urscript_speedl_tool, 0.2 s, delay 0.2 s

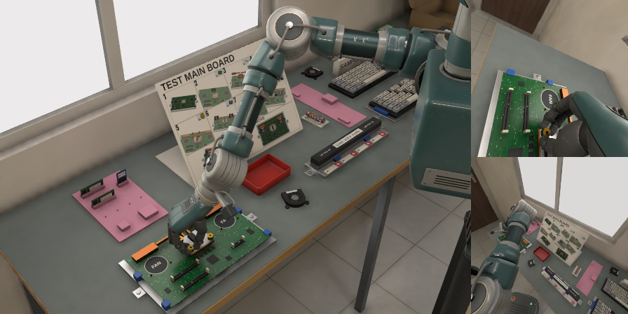R -104 950 856, 8 100 2, -97 8 -23, 6, tips 14 36 124, 24 58 124, 6 56 125, -10 43 56, -22 42 51. Base. Camera 1802, 0 63 78, 100 0 0

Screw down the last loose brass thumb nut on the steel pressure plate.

speedl(in_tool([-0.001, 0.000, -0.005, 0.01, -0.04, -0.53]), a=5)
rq_move(255)
set_thumb([-0.012, -0.056, 0.017])
set_index([0.006, 0.019, 0.005])
set_middle([-0.002, 0.019, 0.009])
set_ring([0.000, 0.000, 0.000])
set_little([0.000, 0.000, 0.000])
set_base([0.000, 0.000, 0.00])
